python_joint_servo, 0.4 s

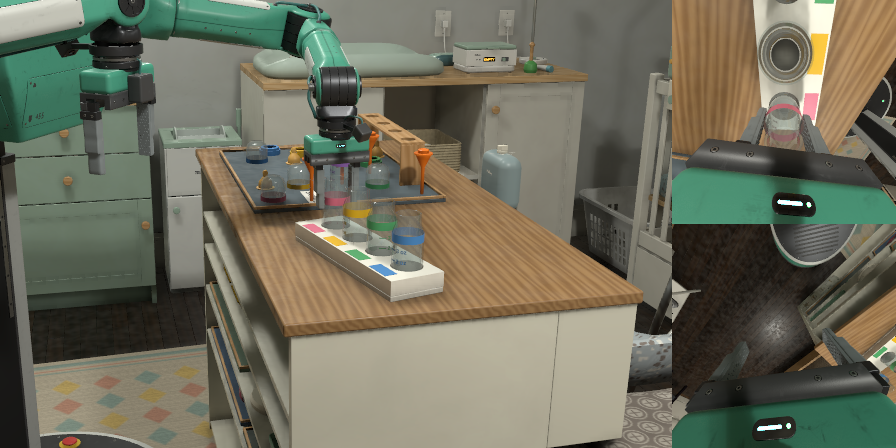R joints 91 65 -81 132 -84 97 -112, 421 -271 1097, 0 0 -100, 0 100 0, 110. L joints 79 44 -93 105 -101 81 11, 559 201 925, 0 1 -100, -78 -63 -1, 51. Torso joints 695. Base. Camera 1116 -1316 1385, -33 90 -30, 94 35 1
right.servo_j([1.580, 1.129, -1.413, 2.302, -1.458, 1.690, -1.961])
right.gripper.move(0.110)
left.servo_j([1.374, 0.767, -1.631, 1.830, -1.771, 1.422, 0.196])
left.gripper.move(0.051)
torso.move(0.695)
base.move(0.000, 0.000, 0.000)

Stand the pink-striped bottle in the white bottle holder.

left.servo_j([1.373, 0.769, -1.632, 1.831, -1.772, 1.420, 0.196])
left.gripper.move(0.072)
